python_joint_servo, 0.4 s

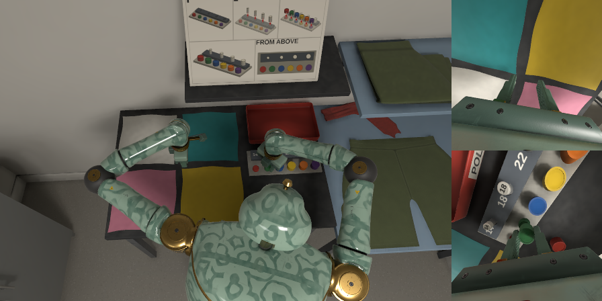R joints 122 4 -113 87 131 -83 128, 518 26 52, 0 0 -100, -46 -89 0, 29. L joints 111 78 -89 124 131 -115 12, 439 356 97, 0 0 -100, -95 -31 0, 43. Torso joints 172. Base. Camera -35 61 1197, 45 12 -89, 26 -96 0
right.servo_j([2.137, 0.067, -1.967, 1.523, 2.288, -1.442, 2.239])
right.gripper.move(0.029)
left.servo_j([1.933, 1.364, -1.548, 2.160, 2.294, -2.005, 0.208])
left.gripper.move(0.043)
torso.move(0.172)
base.move(0.000, 0.000, 0.000)

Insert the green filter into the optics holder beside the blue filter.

right.servo_j([2.125, 0.063, -1.968, 1.498, 2.280, -1.443, 2.222])
right.gripper.move(0.028)
